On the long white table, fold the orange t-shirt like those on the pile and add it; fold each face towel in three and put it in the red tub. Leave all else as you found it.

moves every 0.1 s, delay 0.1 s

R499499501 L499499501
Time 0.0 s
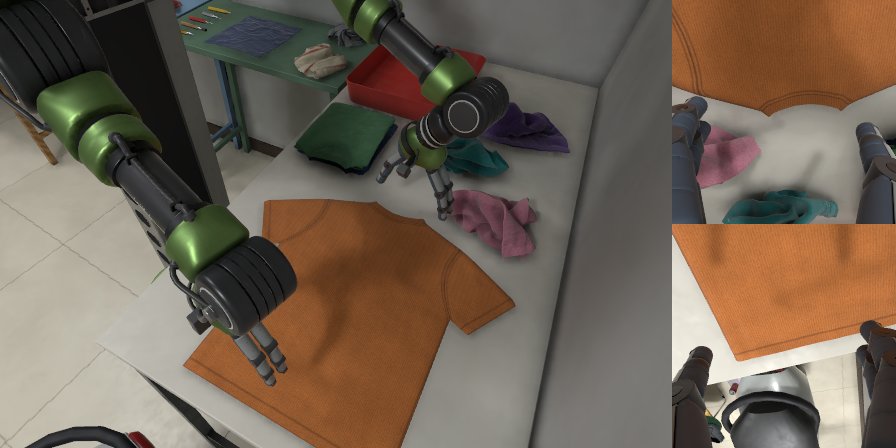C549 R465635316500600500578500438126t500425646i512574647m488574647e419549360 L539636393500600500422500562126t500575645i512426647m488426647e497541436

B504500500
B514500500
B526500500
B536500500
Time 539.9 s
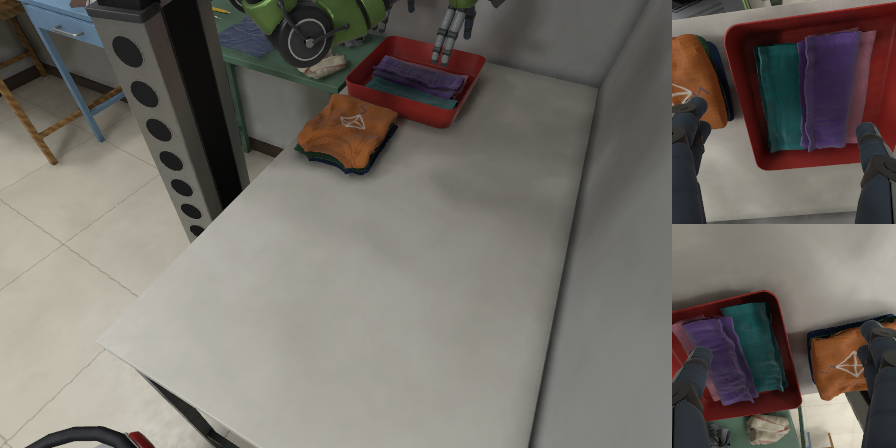C549 R568600477500600500441500419126t500425645i512574647m488574647e483571428 L539602522500600500565500576126t500575646i512426647m488426647e449582515

R479493461500509500500 L502492483500508500500
R479493461500509500500 L502493483500508500500
R478494462500509501500 L502493483500508500500
R478494462499509501500 L503493483499508500500
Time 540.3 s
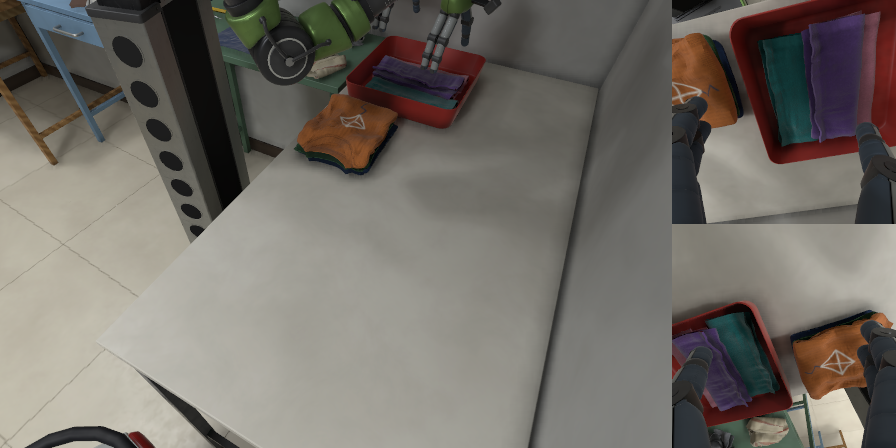C549 R561598464501600500433501426126t500425645i512574647m488574647e476576422 L540600517500600500572500570126t500575646i512426647m488426647e451583517

R478494462499509501500 L503493483499508500500
R478494462500510500500 L502494483500508500500
R478494462500510500500 L502494483500507500500
R477494462500510500500 L502494483500507500500
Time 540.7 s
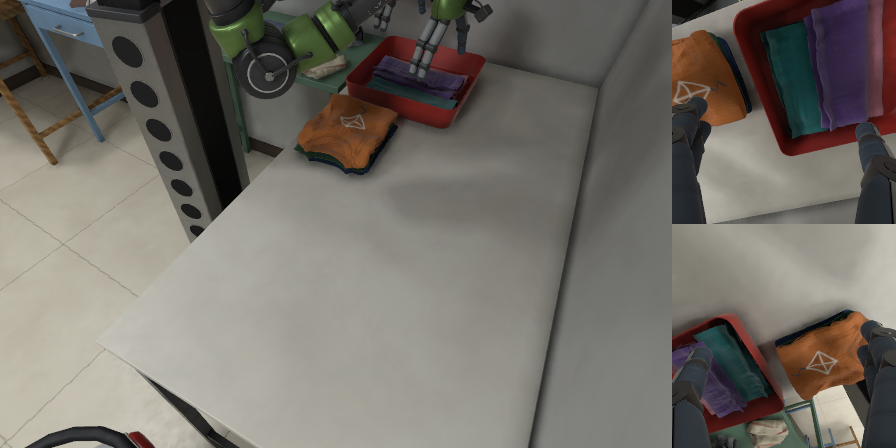C549 R554597452500600500425500433126t500425645i512574647m488574647e469579417 L542598511500600500578500563126t500575646i512426647m488426647e454583517

R477495461499510500500 L502493483500507500500
R477495462499510500500 L502494483500508500500
R477495462500510500500 L501494483500508500500
R476495463500510500500 L501494483500508500500
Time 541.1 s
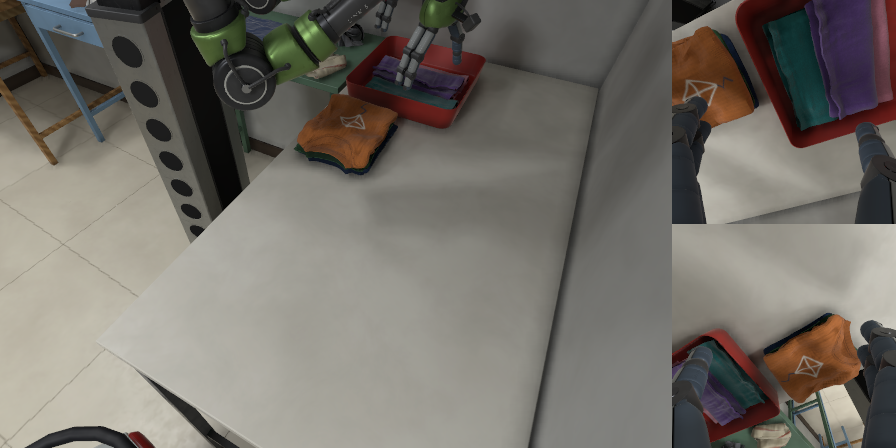C549 R547595439500600500418500442126t500425645i512574647m488574647e461582413 L543596506500600500582500557126t500575646i512426647m488426647e457584517

R475496463500510500500 L501494483500508500500
R475496463499510500500 L501495483500508500500
R475496462499510501500 L500495484499508500500
R475496463500510501500 L500496484499507500500
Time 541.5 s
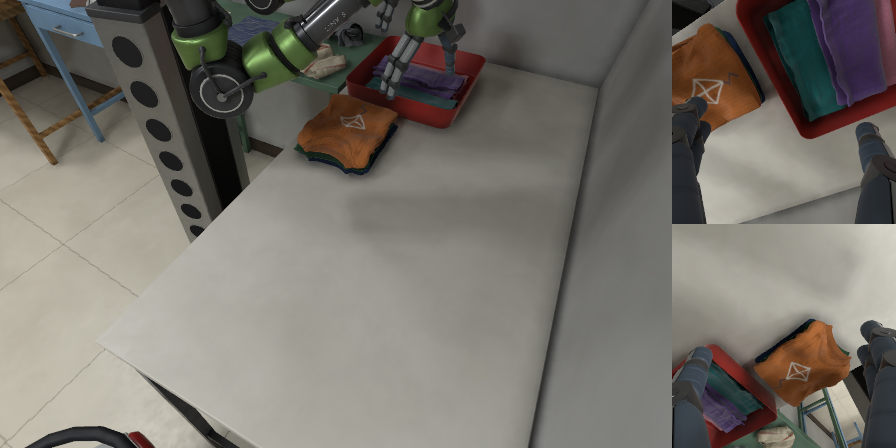C549 R540594427501600500412501452126t500425645i512574647m488574647e452584409 L543594500500600500587500549126t500575646i512426647m488426647e459584517

R475497464500510500500 L500496484499507500500
R475497466500510500500 L501496485500507500500
R475498467499509500500 L500496485500507500500
R477498470499509500500 L500497486500507500500
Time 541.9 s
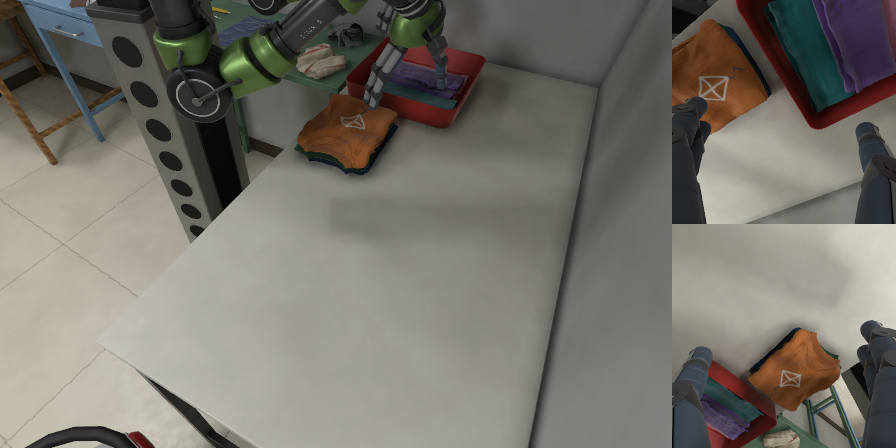C549 R532593415501600501407501462126t500425645i512574647m488574647e444584408 L544593495500600500591500542126t500575646i512426647m488426647e461584517

R478499472499508500500 L500497487500506500500
R480499475500508500500 L500498489500506500500
R481499477500507500500 L499498490500505499500
R483499480500506500500 L499499491500504499500
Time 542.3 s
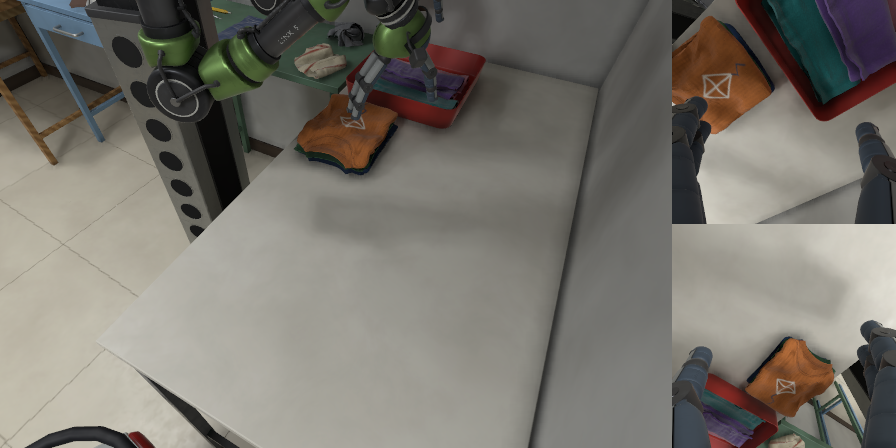C549 R525593406501600500404501471126t500425645i512574647m488574647e437585408 L544593491500600500594500535126t500575646i512426647m488426647e463584517

R485499483499506501500 L499499492500504500500
R487499486499505501500 L499499494500503500500
R489499488500504500500 L499499495499503500500
R492499492500502500500 L499499496
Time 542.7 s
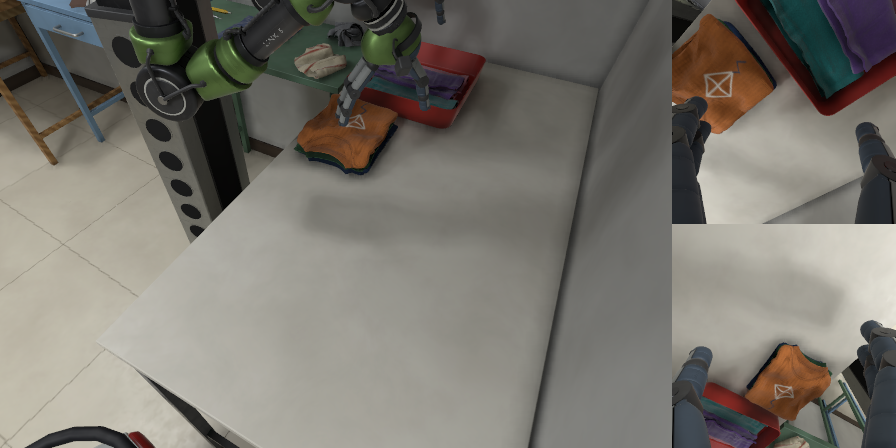C549 R521592400500600500403500477126t500425645i512574647m488574647e433584408 L544592488500600500595500531126t500575646i512426647m488426647e464584516

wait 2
R499500500
hold
L499499501
hold
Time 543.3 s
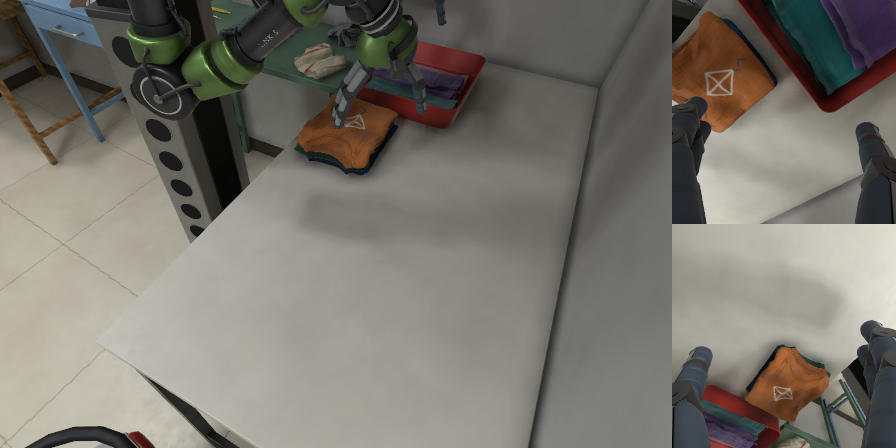C549 R520592399500600500402500478126t500425645i512574647m488574647e432584409 L544592487500600499595500530126t500575646i512426647m488426647e464584516

hold
R499499501 L499499502
hold
hold
hold
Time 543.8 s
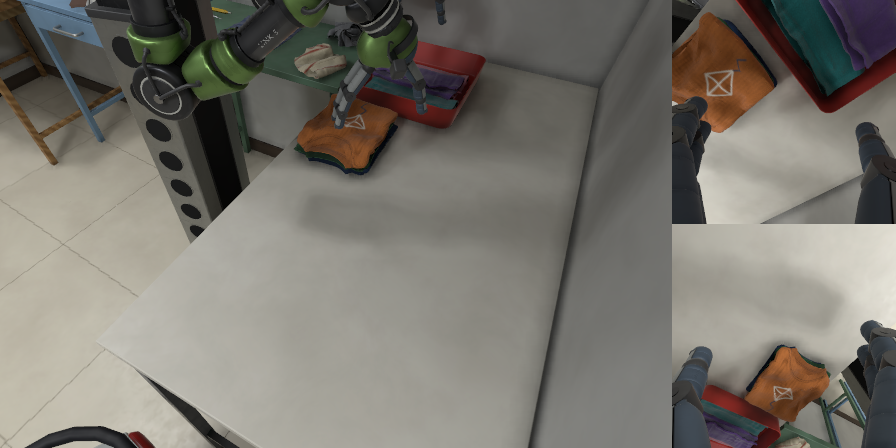C549 R520592399500600500402500478126t500425645i512574647m488574647e432584409 L544592488500600499595500530126t500575646i512426647m488426647e464584516

hold
hold
hold
hold
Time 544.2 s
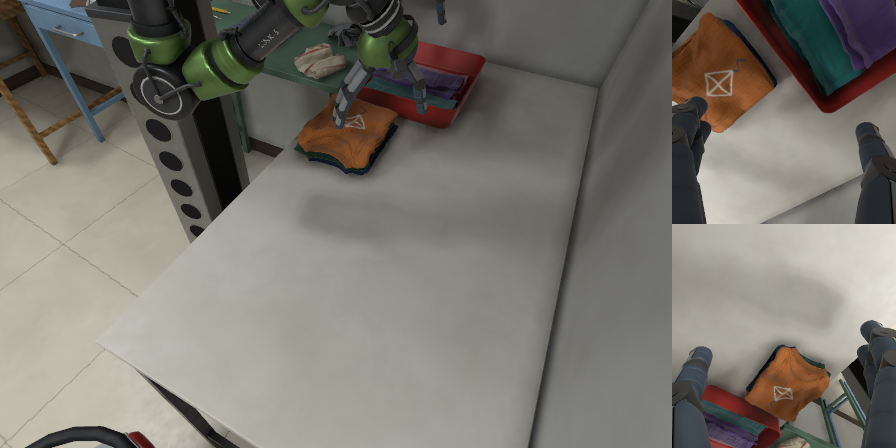C549 R520592399500600500402500478126t500425645i512574647m488574647e432584409 L544592488500600499595500530126t500575646i512426647m488426647e464584516

hold
hold
hold
hold
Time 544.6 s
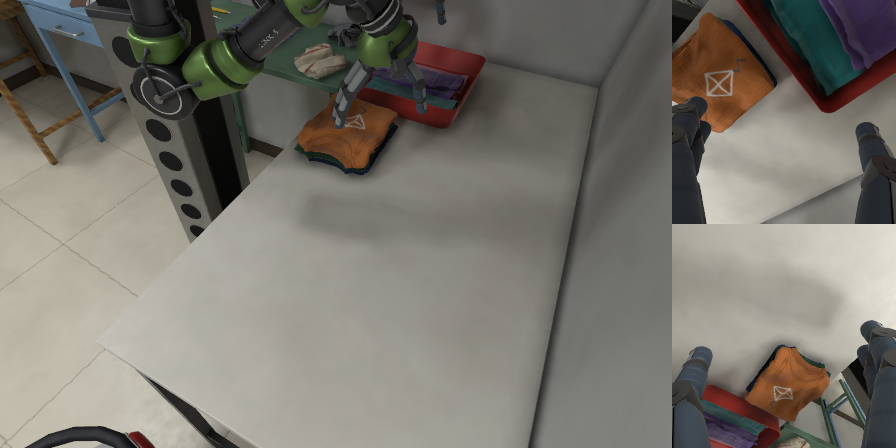C549 R520592399500600500402500478126t500425645i512574647m488574647e432584409 L544592488500600499595500530126t500575646i512426647m488426647e464584516

done
